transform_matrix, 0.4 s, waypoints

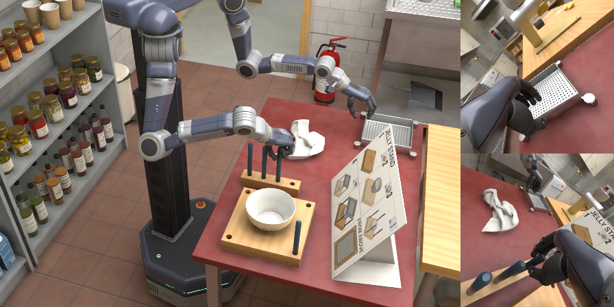R 444 -122 149, 7 10 -99, 56 82 12, 15, tips 16 32 124, 23 63 125, 6 61 125, -10 41 66, -22 39 60. L 593 316 84, 26 5 -97, -95 -18 -26, 32, tips 15 -23 124, 21 -71 125, 5 -70 125, -12 -71 121, -28 -73 109. Base. Camera 916 -1296 1205, -37 67 -64, 88 48 0
right matrix: -0.825 0.561 0.065 0.444 0.565 0.819 0.097 -0.122 0.001 0.117 -0.993 0.149; gripper: 0.015; thumb: 0.016 0.032 0.124; index: 0.023 0.063 0.125; middle: 0.006 0.061 0.125; ring: -0.010 0.041 0.066; little: -0.022 0.039 0.060
left matrix: 0.187 -0.948 0.257 0.593 -0.982 -0.181 0.047 0.316 0.002 -0.262 -0.965 0.084; gripper: 0.032; thumb: 0.015 -0.023 0.124; index: 0.021 -0.071 0.125; middle: 0.005 -0.070 0.125; ring: -0.012 -0.071 0.121; little: -0.028 -0.073 0.109
base: 0.000 0.000 0.000

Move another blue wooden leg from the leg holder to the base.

right matrix: -0.825 0.561 0.066 0.444 0.565 0.819 0.097 -0.122 0.001 0.117 -0.993 0.149; gripper: 0.008; thumb: 0.015 0.034 0.124; index: 0.023 0.057 0.125; middle: 0.006 0.059 0.125; ring: -0.010 0.041 0.065
left matrix: 0.187 -0.948 0.258 0.593 -0.982 -0.181 0.047 0.315 0.002 -0.262 -0.965 0.085; thumb: 0.015 -0.024 0.124; ring: -0.012 -0.070 0.121; little: -0.028 -0.072 0.109
